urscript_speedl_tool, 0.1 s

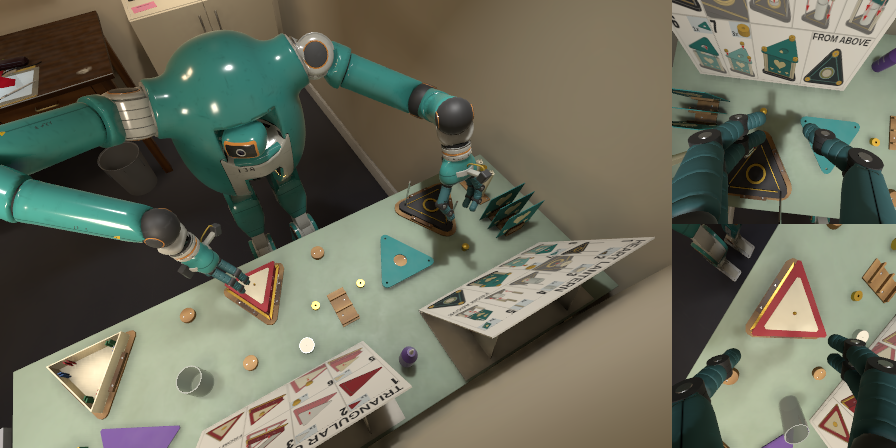R -304 745 321, 21 98 -2, 90 -20 -40, 97, tips 0 -57 145, 12 56 147, -12 57 146. L 268 680 460, 22 91 -35, -85 1 -52, 40, tips 0 30 145, 12 -28 147, -12 -28 147. Base. Camera 886, -4 85 53, 100 5 0

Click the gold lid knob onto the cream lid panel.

speedl(in_tool([-0.081, -0.039, -0.080, -0.25, 0.24, 0.99]), a=5) # right
rq_move(60) # right
set_thumb([0.000, 0.000, 0.000]) # right
set_index([0.000, 0.000, 0.000]) # right
set_middle([0.000, 0.000, 0.000]) # right
speedl(in_tool([0.055, -0.098, 0.046, -0.07, -0.78, 0.10]), a=5) # left
rq_move(182) # left
set_thumb([0.000, 0.013, 0.002]) # left
set_index([0.000, 0.000, 0.000]) # left
set_middle([0.000, 0.000, 0.000]) # left
set_base([0.000, 0.000, 0.00])
